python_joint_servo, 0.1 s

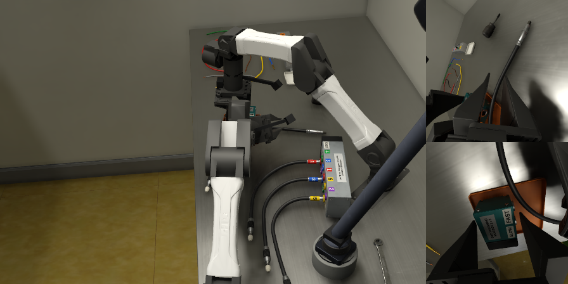R joints 8 51 46 81 90 -29, 502 -255 56, 3 1 -100, -61 79 -1, 75. L joints 50 50 82 -15 65 103, 379 -260 65, 19 -89 -42, -49 29 -82, 25. Camera -371 681 969, 58 -52 -63, -70 -71 -6
right.servo_j([0.148, 0.886, 0.810, 1.415, 1.564, -0.512])
right.gripper.move(0.075)
left.servo_j([0.881, 0.873, 1.435, -0.253, 1.143, 1.791])
left.gripper.move(0.025)

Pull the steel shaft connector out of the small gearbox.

right.servo_j([0.148, 0.800, 0.877, 1.397, 1.564, -0.512])
